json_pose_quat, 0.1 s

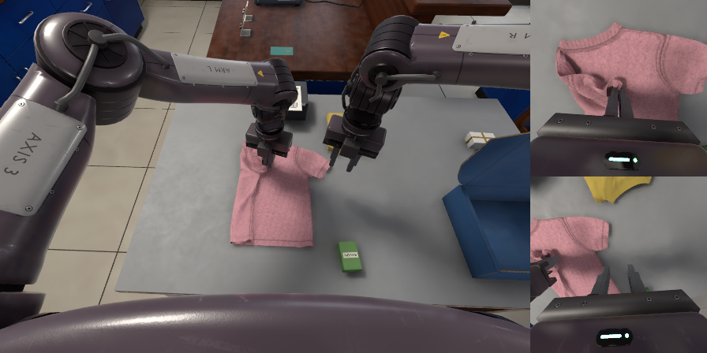R 471 -183 122, 0 0 -100, -38 -92 0, 31. L 544 -12 27, 0 0 -100, -34 -94 0, 3. Base. Head 0 57. Camera 127 -2 606, 54 0 -84, 0 -100 0
{"right": {"position": [0.471, -0.183, 0.122], "rotation": [0.001, -0.981, 0.195, -0.001], "gripper": 0.031}, "left": {"position": [0.544, -0.012, 0.027], "rotation": [0.000, -0.985, 0.174, 0.001], "gripper": 0.003}, "base": [0.000, 0.000, 0.000], "head": [-0.001, 1.000]}

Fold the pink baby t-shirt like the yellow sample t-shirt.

{"left": {"position": [0.544, -0.010, 0.030], "rotation": [0.001, -0.985, 0.172, 0.001], "gripper": 0.001}}
